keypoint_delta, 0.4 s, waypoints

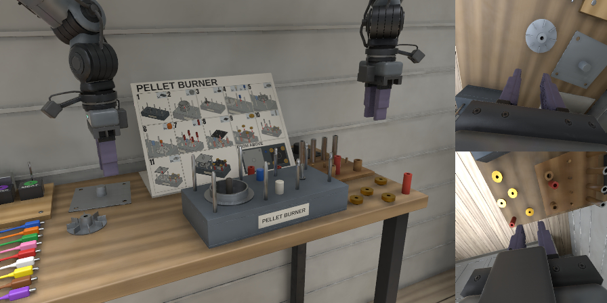R 351 186 835, 0 100 0, -28 0 96, 25. L -251 245 674, 0 100 0, -46 0 89, 36. Base. Camera 373, -1 31 95, 100 3 0

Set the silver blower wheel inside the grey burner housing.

R500500500 L441544487500501500500501500 B500500500
